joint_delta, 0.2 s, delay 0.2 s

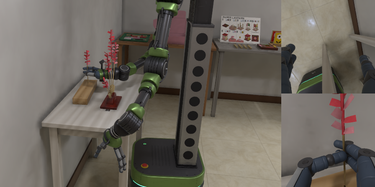R joints -50 -2 81 70 27 22, 540 62 848, 97 -26 0, -26 -96 2, 0, tips 0 22 122, 12 20 146, -12 21 146. L joints 70 18 53 46 -80 66, 324 621 613, 12 2 -99, 86 -51 9, 126, tips 0 75 145, 12 -74 147, -12 -74 147. Torso joints 584. Camera 199 1739 1381, 0 -93 -36, -100 -2 4

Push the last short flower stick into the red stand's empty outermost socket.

R500496515517494479500t500501501i500490497m500491498
